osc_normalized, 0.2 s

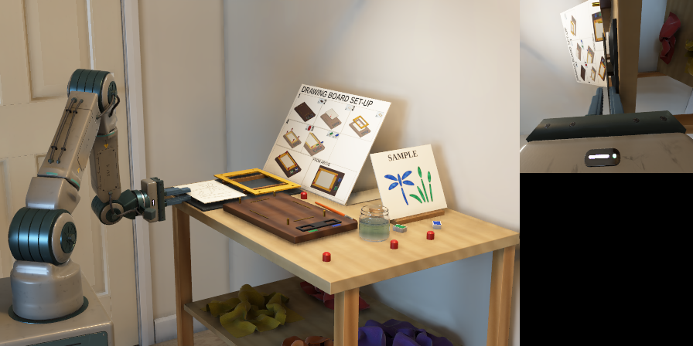R 496 382 22, 99 13 1, 1 0 -100, 12. Base. Camera -151 -1618 631, 39 89 -25, 92 -40 -1

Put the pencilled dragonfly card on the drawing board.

[0.036, 0.006, -0.001, 0.000, 0.000, 0.000, 0.79, 0.000, 0.000, 0.000]
